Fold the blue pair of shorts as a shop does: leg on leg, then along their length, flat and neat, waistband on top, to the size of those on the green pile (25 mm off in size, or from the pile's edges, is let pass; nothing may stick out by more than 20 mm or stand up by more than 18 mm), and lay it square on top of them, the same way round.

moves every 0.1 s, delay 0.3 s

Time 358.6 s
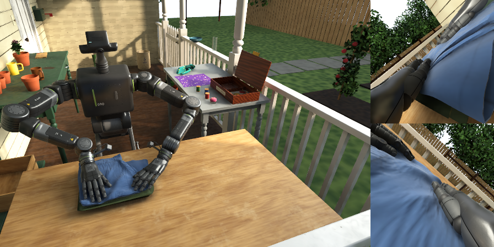C530 R408693435516593468543464417031t556604575i527645595m504654601r482645597l460623585e319623475 L457696447476588459542548577028t552395574i527357595m505347601r483355597l461377585e510648553

R498506501509500503500i498496504 Li501507508
R498499501510500503500t499500501i498496504 Lt497502505i501506507
R498494500509500503500t501500500 Lt498503505r500501502
R498492500508500503500i499498503l502496504 Lm500501500
R497493499507499502500t500501499m499496504r499499501
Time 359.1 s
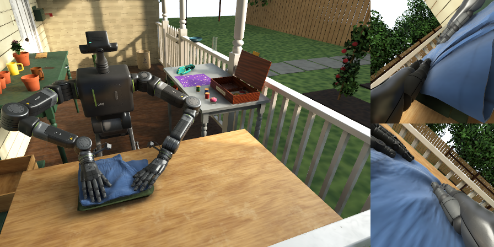C530 R408692435514595472544468416029t556603576i526643597m505652603r483643599l461621587e318620476 L457695447476588458542548577029t552395574i527356596m505346602r482355597l461377585e510649554

R494495498t499501499i501501499m499498502r499501500l501499501 Lt497502505i500506507m500501500
R488498496502498500500i501502497m499500501r499502498l500501499e488492503 Lt496502505
R482499494500498499500m499501499r500503497l499502498 Lr500500501
R481499492499498499500t501500499m499502498l498502497 Lt497502505
R483501492499498499500t500500499i500501499m499502498r500501498l498503497
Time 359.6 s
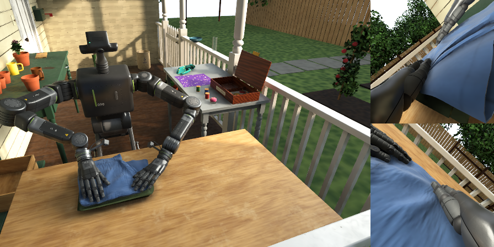C530 R405688435513597479547475415026t556604575i526642599m505649607r482643600l463618590e316615477 L457695447476588458542548577029t552395574i527356596m505347602r482355598l461377585e510649554

R488504493500498499500m500503497r499500499l498503497
R492510495500498499500l499502498 Li500507507m499500501r501500500
R495514496m501502498 Lt498503506
R497514498499499500500 Lr500500499
R498510499r500499501 Lm500501501
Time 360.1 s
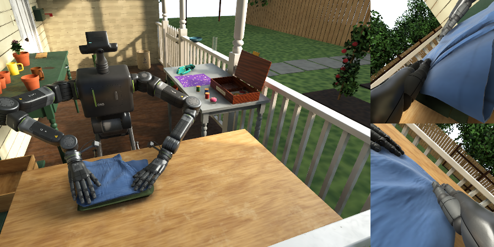C530 R397689432515596478550473417029t555604574i527644596m504653603r482645596l460623585e308616479 L457695447476588458542548577029t552395574i527356597m504347601r482355598l461377585e510649554

Rt500500501m499499501r500499502 Li500507507r500501500
Ri500498503 Lr500501501
R499505500502501500500m499498502r500498503
Rm499496504 Lm501500500
Ri499497504m499495504r500497503
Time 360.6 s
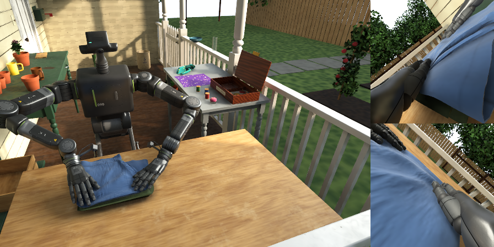C530 R397692432516596475551471419032t556604574i527645594m505656599r482646596l460623585e307619479 L457695447476588458542548577029t552395574i527357597m504347602r482355597l461377585e510649554

R500506499i499496505m499495504
R499509499m499496504 Lr500501502
R499511500m499496505r499498503
R499513500i499495505m499495506
R499513500m499495506 Lt498503505i500507508
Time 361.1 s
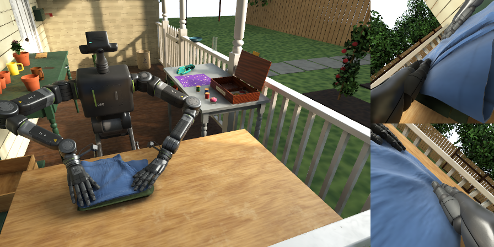C530 R397692432517595475550470419030t556604574i527645595m504654600r483645597l460623585e307620479 L457695447476588458542548577029t552395574i527357597m504346602r482355597l461377585e510649554

R498514500i499494506r500496504
R498515501m499495507
R498516501i499493507 Lt498502505m500501501
R498516501i498493508m499493508 Lt497502505
R498516501i498492509r500495505 Lt498502505
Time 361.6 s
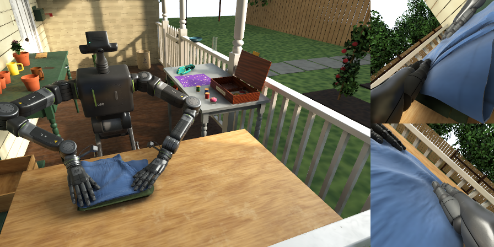C530 R397693431518595473550467420031t556604574i527645594m504655599r482646596l460623585e306622479 L457695447476588458542548577029t552395574i527356597m504346602r482355598l461377585e510649554

R498517501t500499502m500492509r500495506 Li500507507
R498518501i498492510m500492509
Ri498491510m500491510r501495506 Lt498502504r501501501
Rt501498502r501494506 Lt499503504
R498519501i498490510m500491510r501494506 Lm501500501r501502500
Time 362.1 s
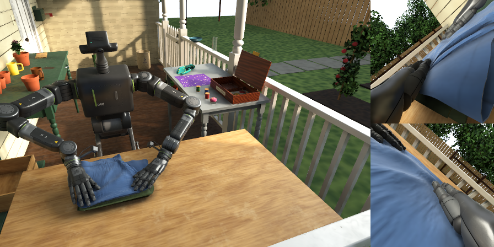C530 R397694431519594472549466420031t556604574i527645594m504655600r482646596l460623585e306623479 L456695447476588458542548577028t552395575i526356597m504347602r482355598l461377585e510649554

Rt500498502i498490510m500491510r501494506
Rt500499502m500491510 Lt498502504r500501500
Ri498490510m500490510 Lt497501504i500508507m501500500
R497520502i498490511r501495506 Lm500499499
Lt498502504r499501501
